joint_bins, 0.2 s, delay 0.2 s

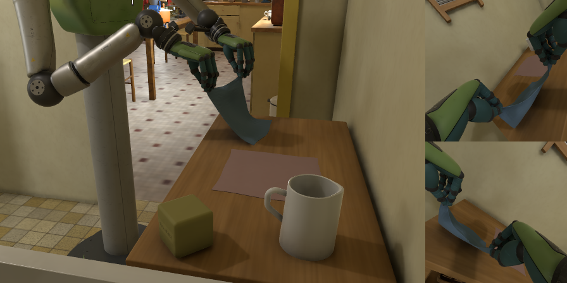R joints 18 13 -36 119 6 -73 22, 505 -9 928, 25 14 -96, 88 37 28, 0, tips 15 40 124, 22 51 126, 2 50 126, -12 47 122, -27 49 109. L joints 16 47 -41 131 1 -66 56, 484 169 927, 36 -6 -93, -93 10 -36, 0, tips 15 -43 125, 21 -50 126, 5 -50 126, -12 -47 122, -28 -49 110. Camera 1150 -761 1183, -59 71 -39, 77 64 0

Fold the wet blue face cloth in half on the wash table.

151 124 117 124 130 92 159 0 128 128 128 128 128 128 128 128 128 128 128 128 128 128 128 158 133 122 108 183 140 89 0 128 128 128 128 128 128 128 128 128 128 128 128 128 128 128
